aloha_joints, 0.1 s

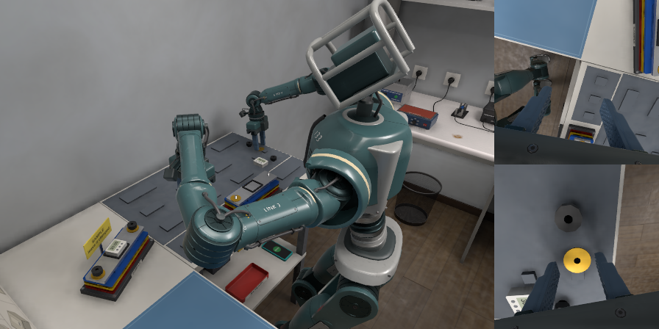R joints 92 55 -117 69 -75 76 15, 485 -432 25, -16 4 -99, -10 -99 -2, 47. L joints 114 67 -95 120 -73 100 -48, 365 278 250, 0 0 -100, 98 -22 0, 63. Torso joints 422. Base. Camera -73 918 849, 35 -77 -54, -91 -42 2
[1.985, 1.168, -1.653, 2.099, -1.277, 1.744, -0.840, 0.58, 1.611, 0.961, -2.046, 1.197, -1.307, 1.325, 0.268, 0.43, 0.422, 0.000, 0.000, 0.000]

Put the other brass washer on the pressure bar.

[1.985, 1.169, -1.653, 2.099, -1.277, 1.744, -0.839, 0.58, 1.593, 0.961, -2.046, 1.200, -1.313, 1.302, 0.271, 0.43, 0.422, 0.000, 0.000, 0.000]
